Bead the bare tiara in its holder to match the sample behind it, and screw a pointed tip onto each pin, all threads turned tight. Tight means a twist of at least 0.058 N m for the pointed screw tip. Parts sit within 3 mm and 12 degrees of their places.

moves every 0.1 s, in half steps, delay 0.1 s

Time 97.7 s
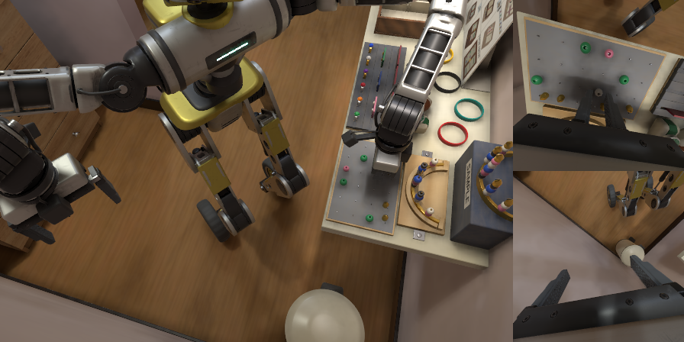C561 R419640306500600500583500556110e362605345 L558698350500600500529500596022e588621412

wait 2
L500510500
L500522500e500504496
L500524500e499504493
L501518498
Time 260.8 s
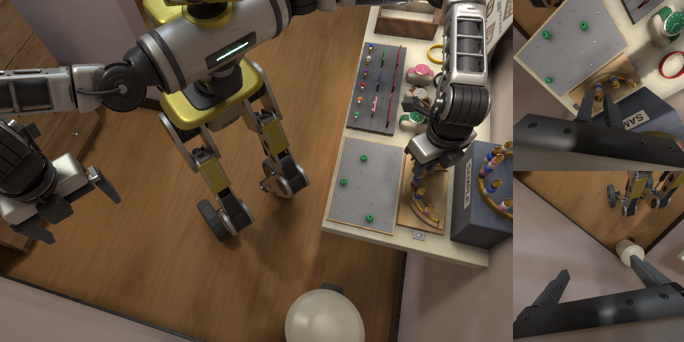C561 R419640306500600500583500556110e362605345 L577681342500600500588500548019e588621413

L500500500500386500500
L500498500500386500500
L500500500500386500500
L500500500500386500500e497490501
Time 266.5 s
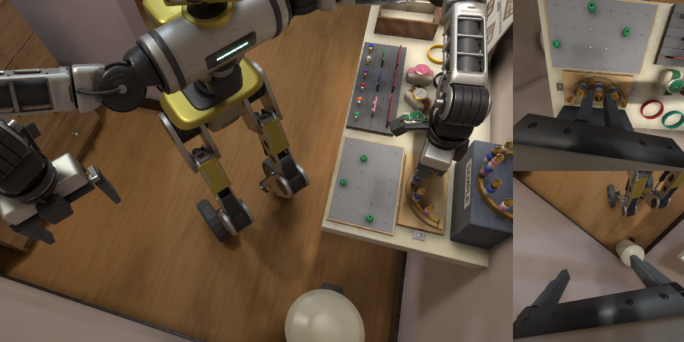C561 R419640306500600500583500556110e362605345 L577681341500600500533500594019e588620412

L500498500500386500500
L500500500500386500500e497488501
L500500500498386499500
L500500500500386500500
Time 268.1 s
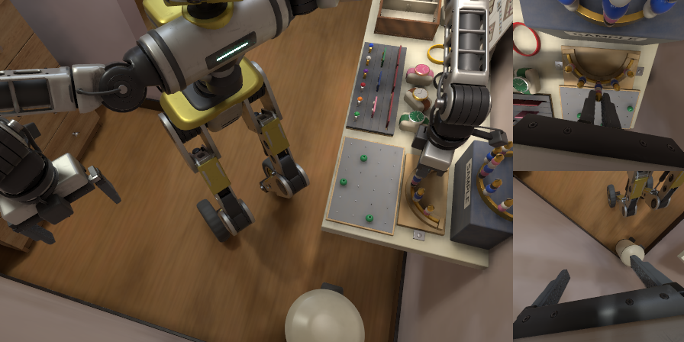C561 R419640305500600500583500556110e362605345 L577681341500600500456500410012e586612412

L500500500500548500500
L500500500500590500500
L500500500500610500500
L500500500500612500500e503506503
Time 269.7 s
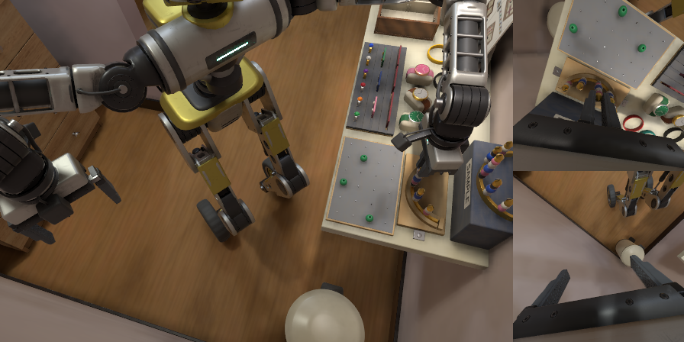C561 R419640306500600500583500556110e362605345 L577681341500600500515500599012e588619412

L500500500500614500500
L500500500500614500500
L500500500500614500500e500500500
L500500500500606500500
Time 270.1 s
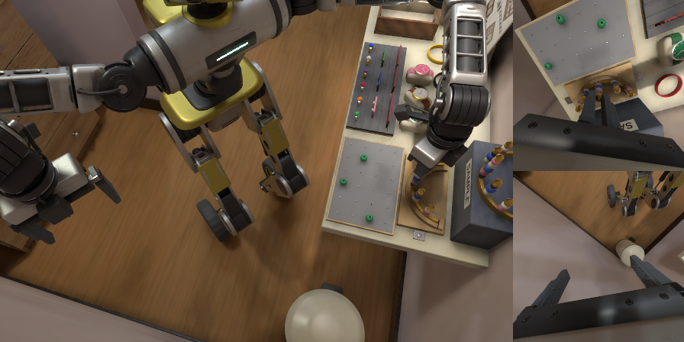C561 R419640306500600500583500556110e362605345 L577681341500600500584500555012e588621413

L500500500500568500500
hold
L500500500500504500500
hold
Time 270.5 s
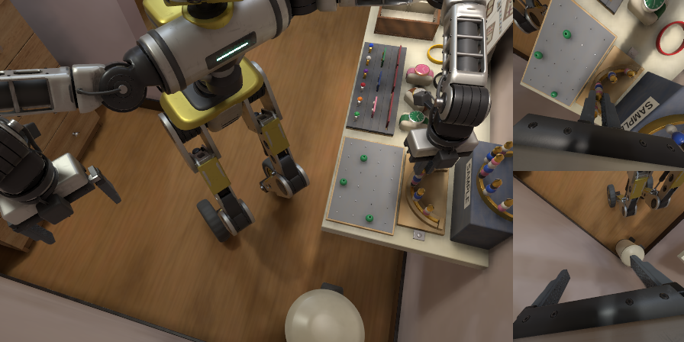C561 R419640306500600500583500556110e362605345 L577681341500600500600500507012e588622413

L500500500500500500510
L500500500500500500507
hold
hold
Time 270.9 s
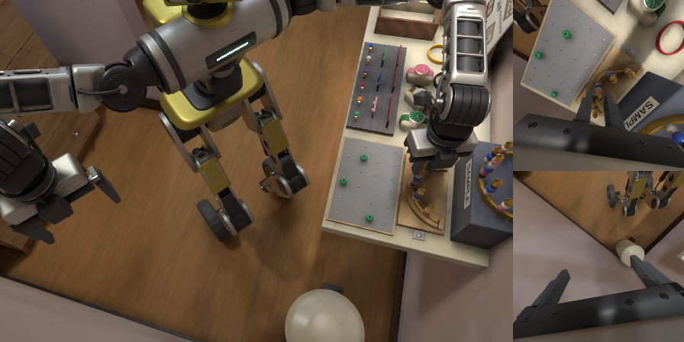C561 R419640306500600500583500556110e362605345 L577681341500600500600500507019e588622413

L500500500500492500500
L500500500500452500500
L500500500500412500500
L500500500500392500500
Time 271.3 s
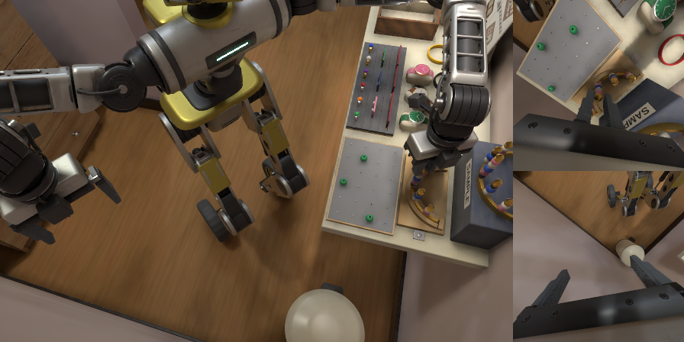C561 R419640306500600500583500556110e362605345 L577681341500600500595500530019e588621413

L500500500500386500500e498490499
L500500500500386500500
L500498500500386500500
L500500500499386502500
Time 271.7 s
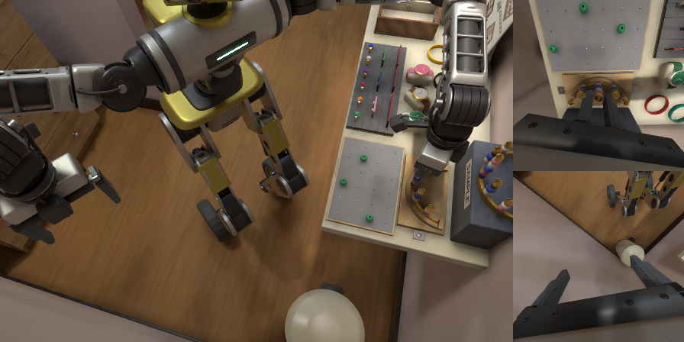C561 R419640306500600500583500556110e362605345 L577681341500600500543500590019e588620412

L500500500500386500500e498490504
L500500500500386500500
L500500500500386500500
L500500500500386500500e497488501
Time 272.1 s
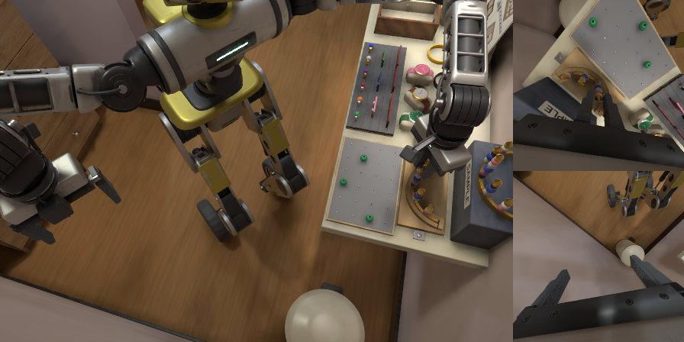C561 R419640306500600500583500556110e362605345 L577681341500600500462500592019e588619412

L500500500500386500500
L500498500500386500500
L500500500500386500500
L500500500500386500500
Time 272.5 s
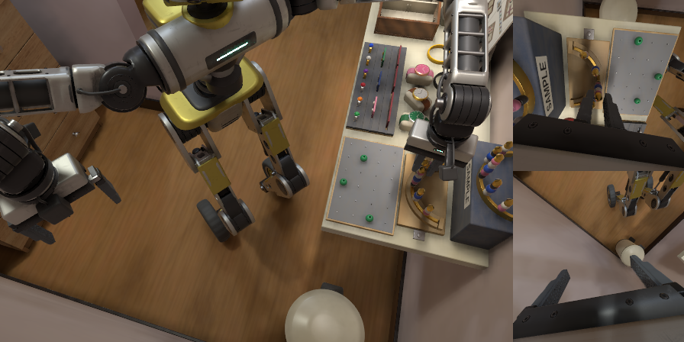C561 R419640306500600500583500556110e362605345 L577681342500600500406500533019e587617412

L500500500500386500500e496486498
L500500500500386500500
L500500500500386500500
L500502500500386500500
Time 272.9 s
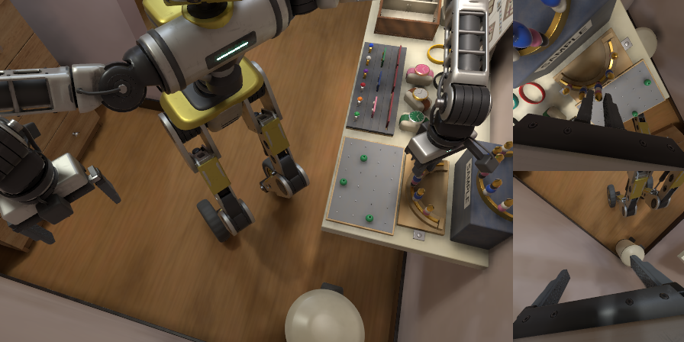C561 R419640306500600500583500556110e362605345 L577681341500600500412500452019e587615412

L500500500500394500481
L500498500500432500500e496488498
L500500500500474500500
L500498500
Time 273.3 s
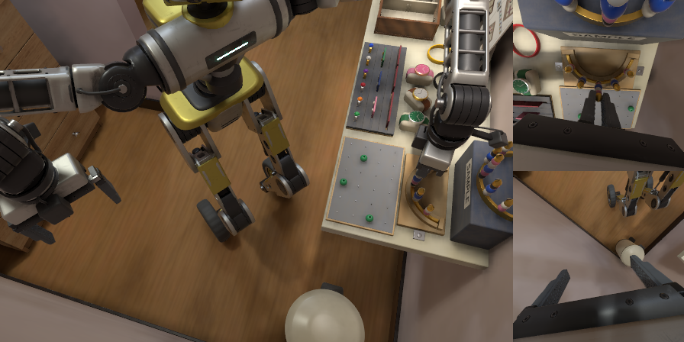C561 R419640305500600500583500556110e362605345 L577681341500600500456500410012e586613412

L500500500500508500500
L500498500500548500500
L500498500500590500500
L500500500500610500500
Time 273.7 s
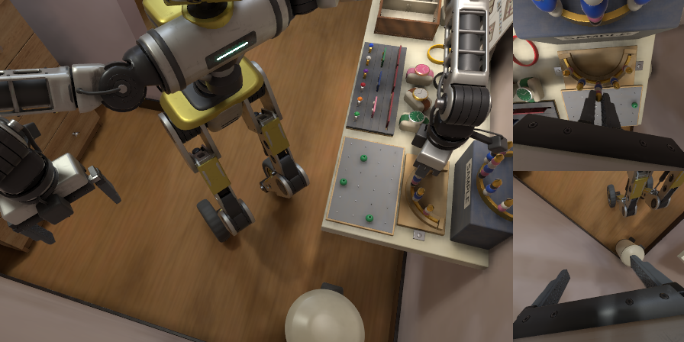C561 R419640305500600500583500556110e362605345 L577681341500600500436500423012e586613412

L500500500500612500500
L500500500500614500500e501504503
L500498500500614500500
L500498500500614500500
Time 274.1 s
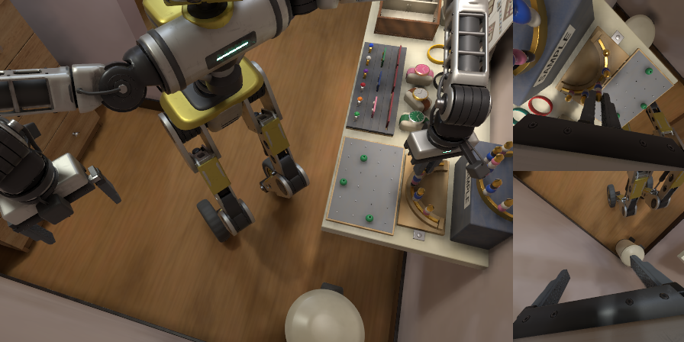C561 R419640306500600500583500556110e362605345 L577681341500600500400500495012e587615412

L500498500500614500500
L500500500498614499500
L500500500498614499500e502506501
L500500500500614500500
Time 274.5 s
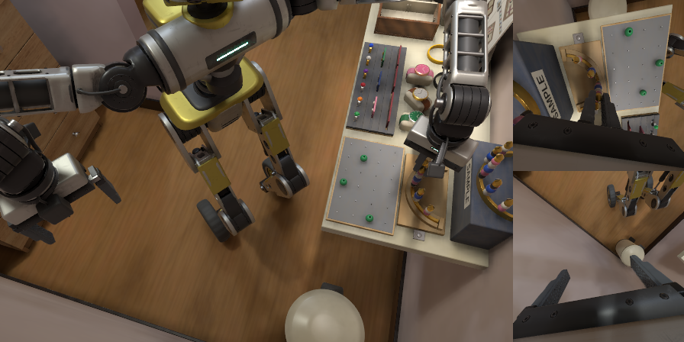C561 R419640305500600500583500556110e362605345 L577681341500600500429500570012e588618412

L500500500500614500500
L500500500500614500500
L500498500500614500500e501502503
L500498500500614500500
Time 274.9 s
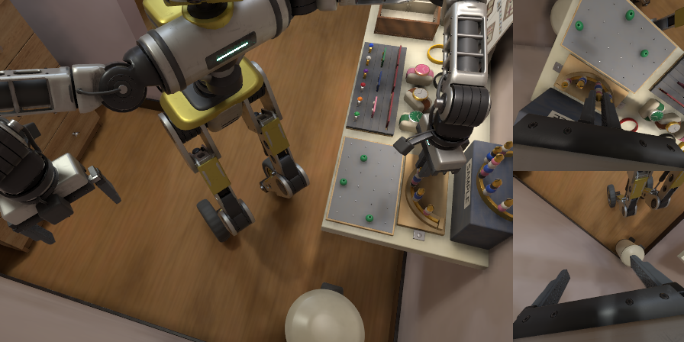C561 R419640306500600500583500556110e362605345 L577681341500600500505500600012e588620412

L500500500500614500500
L500500500500614500500
L500500500500616500500
L500500500500616500500e500502500
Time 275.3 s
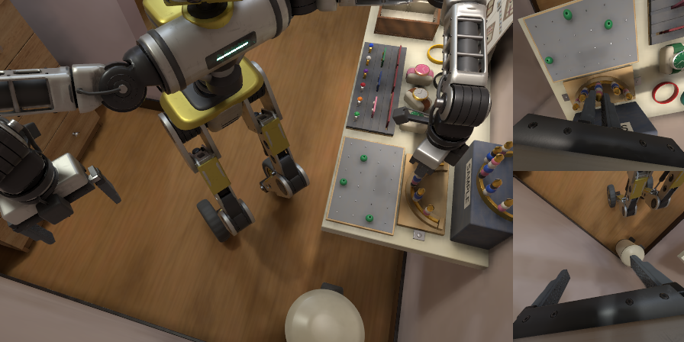C561 R419640306500600500583500556110e362605345 L577681341500600500577500564012e588621413

L500500500500608500500
L500500500500568500500
L500500500500526500500
hold
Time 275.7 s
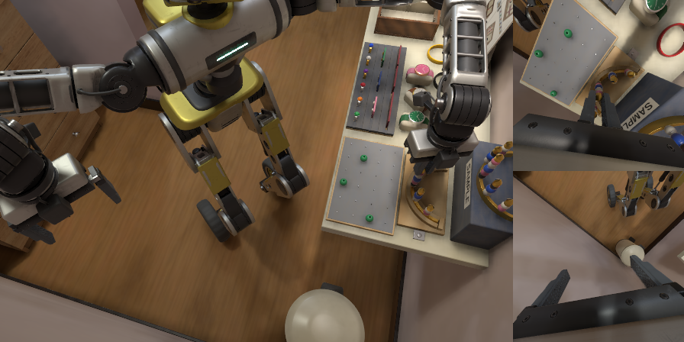C561 R419640306500600500583500556110e362605345 L577681341500600500600500508012e588622413

hold
L499500502500500500510
L500498500500500500507
L500498500
L500500500
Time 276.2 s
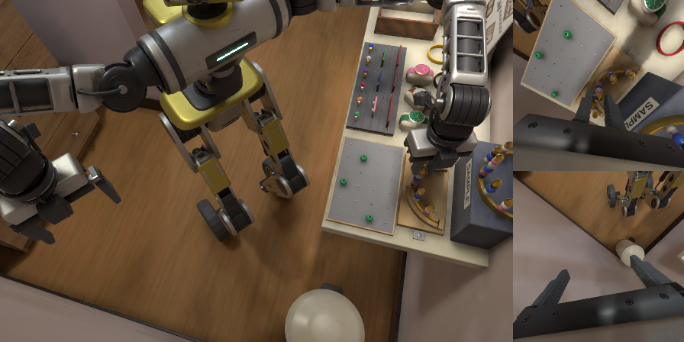C561 R419640306500600500583500556110e362605345 L577681342500600500600500508019e588622413

L500500500500494500500
L500500500500454500500
L500500500500412500500
L500500500500390500500e498490499
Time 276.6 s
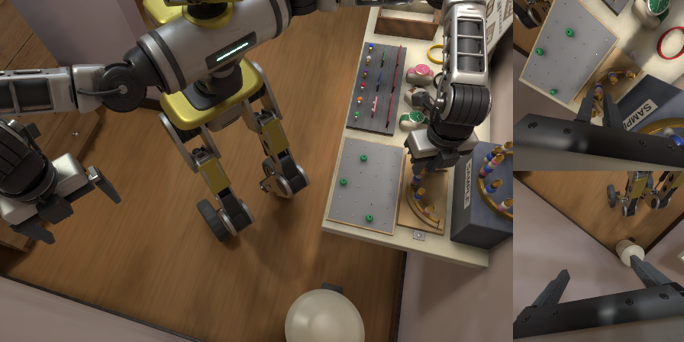C561 R419640306500600500583500556110e362605345 L577681341500600500598500521019e588622413

L500500500500394500500
L500500500500432500500
hold
L500500500500496500500
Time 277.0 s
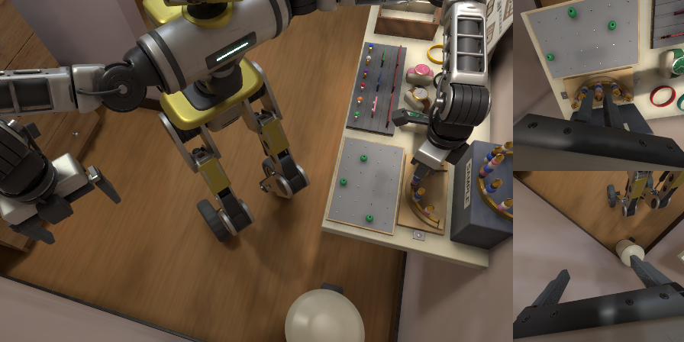C561 R419640306500600500583500556110e362605345 L577681341500600500563500578019e588620413

L500500500500500500481
hold
hold
hold
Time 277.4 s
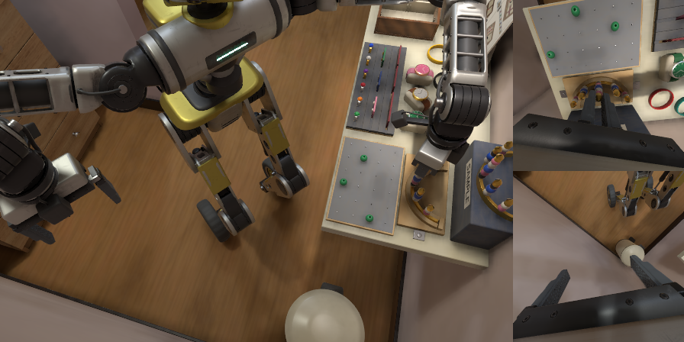C561 R419640306500600500583500556110e362605345 L577681342500600500561500579012e588620413

L500500500500508500500
L500500500500546500500
L500500500500590500500
L500500500500610500500
